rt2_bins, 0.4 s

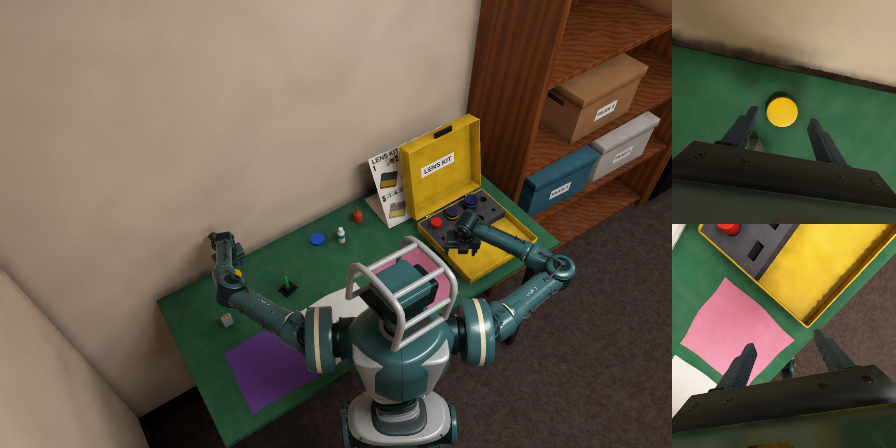R 458 -254 184, 20 -2 -98, -10 -100 0, 80. L 536 575 57, 16 9 -98, 49 -87 0, 69. Base. Camera -703 86 1764, 64 4 -77, -2 -100 -7

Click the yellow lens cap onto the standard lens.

0 128 128 128 128 128 128 69 129 129 124 128 127 128 95 128 128 128
